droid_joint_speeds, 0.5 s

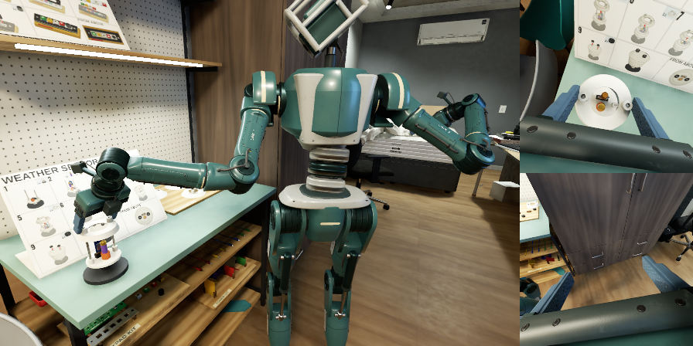R joints -42 41 79 114 113 -89 116, 265 -489 342, 70 48 -53, 66 -72 22, 110. L joints -52 7 109 81 -109 79 -45, -220 666 162, 29 48 -83, 85 -52 -1, 83. Torso joints 489. Base. Camera -868 270 504, 95 -5 -31, -5 -100 1

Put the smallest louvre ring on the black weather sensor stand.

[0.00, 0.00, 0.00, 0.00, 0.00, 0.00, 0.00, 0.00, 0.13, 0.00, -0.07, -0.15, -0.07, -0.14, -0.16, 0.34, 0.000, 0.000, 0.000, 0.000]
